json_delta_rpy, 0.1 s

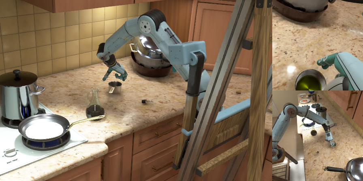R 863 -30 1001, 34 0 -94, -25 -96 -9, 96, tips 15 -12 123, 23 106 124, 6 106 125, -10 40 66, -21 39 60. Camera -617 1159 1810, 67 -62 -42, -66 -75 6

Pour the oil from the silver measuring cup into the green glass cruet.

{"arm": {"position": {"x": 0.0, "y": -1.3, "z": -2.1}}}
